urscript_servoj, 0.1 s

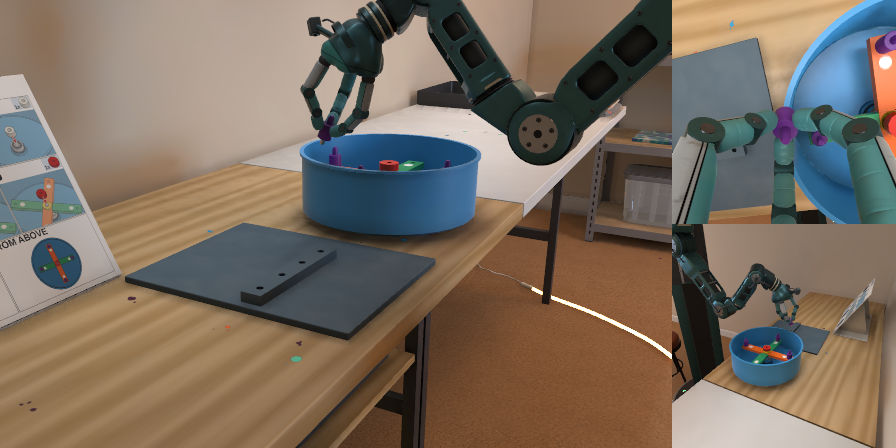R joints -46 33 109 30 -91 141, 409 424 181, 23 28 -93, 10 -96 -26, 16, tips 0 -15 151, 15 9 152, -14 8 151. Torso joints 624. Base. Camera -633 684 370, 92 -24 -31, -25 -97 1
servoj([-0.8011, 0.5833, 1.8948, 0.5207, -1.5850, 2.4686])
rq_move(228)
set_thumb([0.000, -0.015, 0.151])
set_index([0.015, 0.009, 0.152])
set_middle([-0.014, 0.008, 0.151])
set_torso([0.624])
set_base([0.000, 0.000, 0.0000])

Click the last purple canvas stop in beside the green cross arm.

servoj([-0.7255, 0.5944, 1.9210, 0.4790, -1.5559, 2.5440])
rq_move(253)
set_thumb([0.000, 0.000, 0.143])
set_index([-0.005, -0.003, 0.139])
set_middle([0.006, -0.003, 0.140])
